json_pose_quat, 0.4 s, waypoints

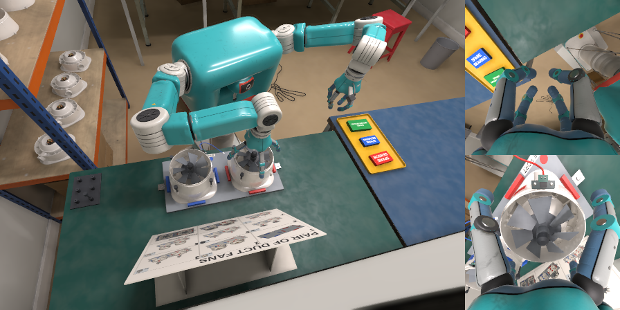R 444 -167 123, 0 1 -100, 93 -36 -1, 126, tips 0 -85 115, 85 0 116, 0 85 115, -85 0 115. L 453 196 180, 0 -1 -100, -6 -100 1, 31, tips 0 22 123, 22 0 123, 0 -22 123, -22 0 123. Base. Camera 724 -495 764, -41 35 -84, 56 83 6
{"right": {"position": [0.444, -0.167, 0.123], "rotation": [0.004, -0.826, -0.564, 0.000], "gripper": 0.126, "thumb": [0.000, -0.085, 0.115], "index": [0.085, 0.000, 0.116], "middle": [0.000, 0.085, 0.115], "ring": [-0.085, 0.000, 0.115]}, "left": {"position": [0.453, 0.196, 0.180], "rotation": [0.004, 0.999, -0.031, 0.001], "gripper": 0.031, "thumb": [0.000, 0.022, 0.123], "index": [0.022, 0.000, 0.123], "middle": [0.000, -0.022, 0.123], "ring": [-0.022, 0.000, 0.123]}, "base": [0.000, 0.000, 0.000]}

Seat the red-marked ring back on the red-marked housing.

{"right": {"position": [0.444, -0.167, 0.101], "rotation": [0.004, -0.824, -0.566, -0.001], "thumb": [0.000, -0.086, 0.116], "middle": [0.000, 0.086, 0.115], "ring": [-0.086, 0.000, 0.116]}, "left": {"position": [0.453, 0.195, 0.180], "rotation": [0.006, 1.000, -0.027, 0.002], "thumb": [0.000, 0.023, 0.122], "index": [0.023, 0.000, 0.123]}}
